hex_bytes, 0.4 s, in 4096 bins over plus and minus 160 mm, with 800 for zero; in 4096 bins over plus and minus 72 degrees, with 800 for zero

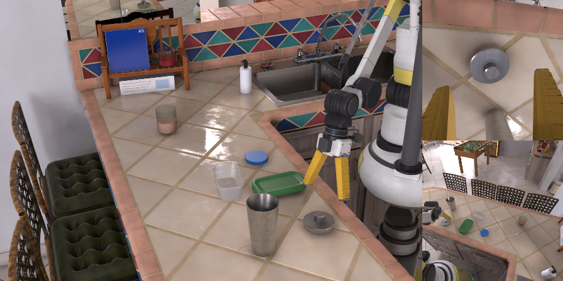R 280 895 1282, -17 95 -27, 57 -12 -81, 111. Camera 1001, -2 48 87, 100 5 0

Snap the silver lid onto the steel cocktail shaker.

7F18258688447CD6B1001
